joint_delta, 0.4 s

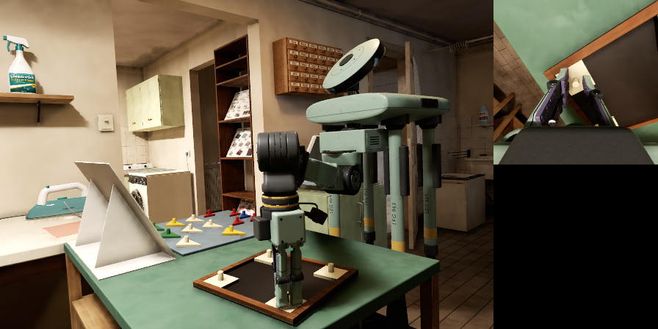R joints -10 104 -97 39 -76 96 -112, 822 345 33, 0 0 -100, -32 -95 0, 24. Torso joints 581. Base. Camera 1194 773 294, -58 -81 -6, -81 58 -5

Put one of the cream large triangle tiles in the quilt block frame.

R496515505484504518491500 B500500500
